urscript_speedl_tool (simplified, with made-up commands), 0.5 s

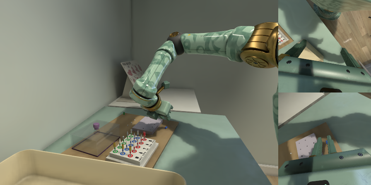R 108 269 666, 46 67 59, 77 3 -64, 17. L 273 16 189, 0 100 0, 40 0 -92, 110. Base. Camera 335, 0 24 97, 100 0 0

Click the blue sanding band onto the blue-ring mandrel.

right: speedl(in_tool([-0.038, 0.000, 0.036, 0.03, 0.04, -0.07]), a=5)
right: rq_move(215)
left: speedl(in_tool([0.000, 0.000, 0.000, 0.00, 0.00, 0.00]), a=5)
left: rq_move(0)
set_base([0.000, 0.000, 0.000])
